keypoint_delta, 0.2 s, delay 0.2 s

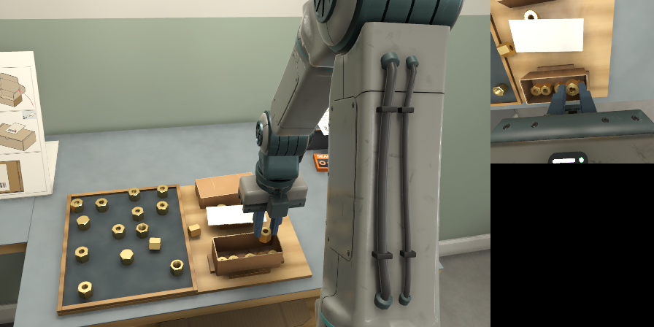R 93 624 550, 0 100 0, 97 0 23, 21. Base. Camera 1509, 6 65 76, 100 -9 0

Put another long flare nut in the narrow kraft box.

R499533503509500501492500497 B500500500
